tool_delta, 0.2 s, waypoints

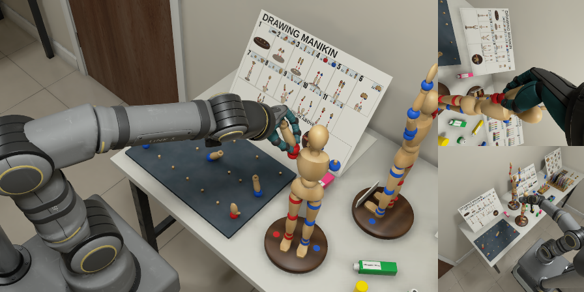R 133 724 636, 52 85 -11, 37 -11 92, 9, tips 11 25 104, 20 46 105, 5 48 106. Base. Camera 1885, -1 76 65, 100 1 0

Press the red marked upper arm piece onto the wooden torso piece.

R506499509500501500491t503505499i499497499m501496498 B501500500
